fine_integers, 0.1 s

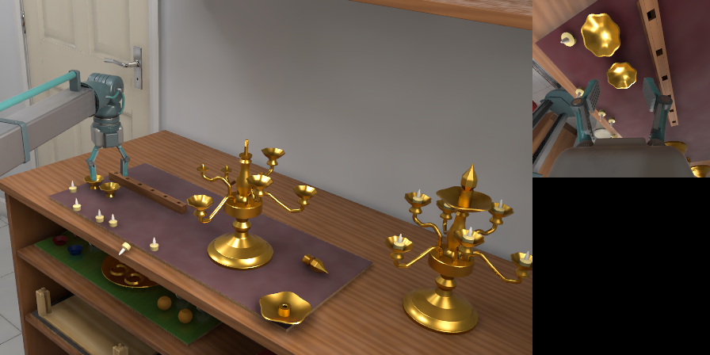R 909 399 73, 0 0 -100, 93 -37 0, 67. Base. Camera 54 -784 721, 72 56 -41, 64 -77 7
90933,39916,7307,-25996,-17601,17,6672,0,0,0

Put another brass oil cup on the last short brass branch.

90841,39809,4907,-26001,-17591,16,6670,-2,4,0
